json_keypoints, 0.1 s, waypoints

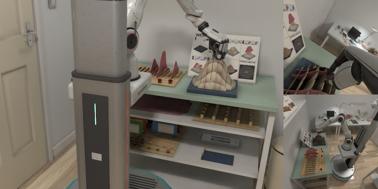R 539 -396 934, 1 -9 -100, -8 -99 9, 0, tips 21 56 176, 23 78 178, 9 64 89, -14 61 80, -31 59 72. Base. Camera -1278 -541 1372, 89 29 -35, 32 -95 2
{"arm": {"points": [537.5, -385.1, 1053.7, 540.0, -386.2, 933.3, 538.5, -406.0, 935.2], "thumb": [21.1, 56.2, 176.4], "index": [23.3, 78.3, 177.6], "middle": [9.5, 64.0, 88.7], "ring": [-14.2, 60.7, 79.5], "little": [-31.1, 59.5, 72.0]}, "base": [0.0, 0.0, 0.000]}

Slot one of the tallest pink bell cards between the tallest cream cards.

{"arm": {"points": [537.3, -385.5, 1053.3, 539.8, -386.6, 932.9, 538.3, -406.5, 934.7], "thumb": [21.1, 54.2, 176.4], "index": [22.2, 80.8, 177.7], "middle": [9.4, 63.5, 88.8], "ring": [-14.4, 61.1, 79.3], "little": [-30.4, 59.1, 72.5]}, "base": [0.0, 0.1, 0.000]}
